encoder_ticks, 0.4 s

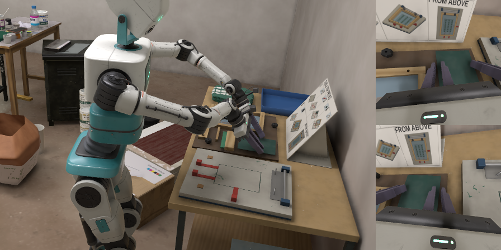R joints 71 -9 -92 56 -147 64 96, 642 105 855, 67 6 -74, -19 -95 -24, 18. L joints 81 47 -104 79 -101 27 33, 669 242 855, 59 -31 -74, -19 -95 24, 18. Torso joints 377. Base. Camera 258 -1459 1719, 3 89 -45, 100 1 9
2857,1947,1000,2690,375,2781,3141,18,2966,2585,863,2945,900,2351,2426,18,377,0,0,2048

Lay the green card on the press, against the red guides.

2856,1927,1000,2660,376,2772,3135,18,2965,2579,862,2952,874,2352,2455,18,377,0,0,2048
